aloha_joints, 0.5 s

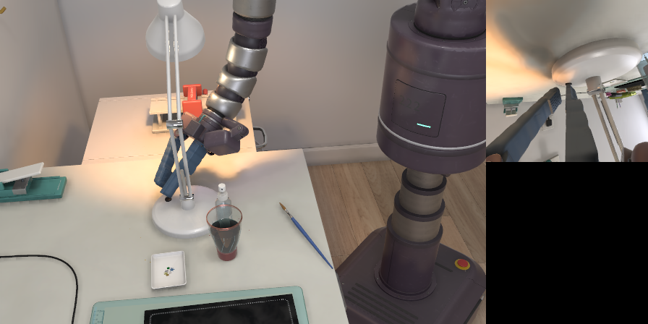R joints 52 26 -5 24 -43 -17 8, 625 -363 43, 80 -6 -59, 7 100 0, 14. Torso joints 264. Camera 1233 450 863, -59 -54 -60, -66 75 -4
[0.902, 0.451, -0.084, 0.416, -0.751, -0.289, 0.135, 0.12, 0.264]

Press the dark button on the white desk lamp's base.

[0.777, 0.337, -0.128, 0.490, -0.574, -0.182, 0.064, 0.12, 0.264]
